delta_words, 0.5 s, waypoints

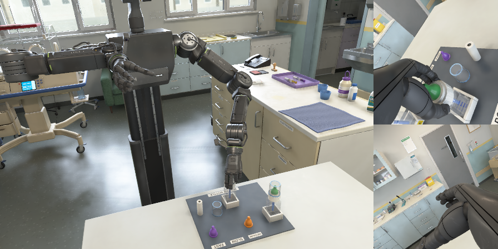R -140 187 698, 86 29 -43, -42 -7 -90, 81, tips 13 -10 103, 18 89 104, 3 90 105, -11 90 102, -24 88 86. L 125 668 814, 1 100 1, 25 -2 97, 36, tips 13 -15 104, 20 -63 105, 5 -63 105, -8 -34 50, -18 -33 45. Base. Camera 780, -3 44 90, 100 7 0

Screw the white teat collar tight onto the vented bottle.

R left 1 tipaway 0 L right 2 down 1 near 1 cw 56 tipleft 1 close 15t501479495i499510498m500511497r500499497l500499498 B500500500
